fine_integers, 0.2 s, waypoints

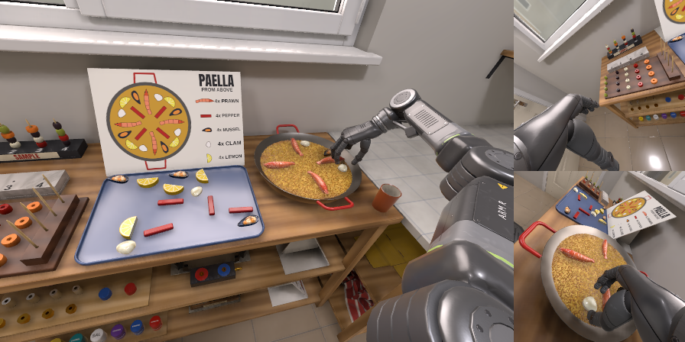R 376 -672 71, 0 0 -100, 69 72 0, 40, tips 15 19 125, 24 74 126, 6 74 125, -10 40 65, -21 39 59. L 443 398 241, 0 0 -100, -100 0 0, 96, tips 15 12 123, 21 -106 124, 4 -106 125, -13 -107 122, -28 -104 102. Base. Head -39 34. Camera 139 -57 480, 56 -52 -65, -62 -78 10
37616,-67198,7073,-11687,-29154,70,4013,1496,1903,12461,2396,7434,12565,621,7398,12536,-951,4012,6544,-2148,3896,5940,44292,39823,24134,22206,-22196,-20,9600,1507,1204,12307,2107,-10568,12422,401,-10622,12529,-1250,-10690,12154,-2810,-10438,10221,0,0,0,-6777,5861

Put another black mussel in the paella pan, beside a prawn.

37695,-64633,8848,-9493,-29938,60,3669,1495,2104,12461,2396,7233,12565,621,7298,12536,-955,4011,6553,-2135,3866,5957,44288,39846,24123,22203,-22194,-14,9600,1507,1204,12307,2107,-10568,12423,401,-10622,12530,-1250,-10690,12154,-2810,-10438,10221,-17,-9,-1,-6748,5859
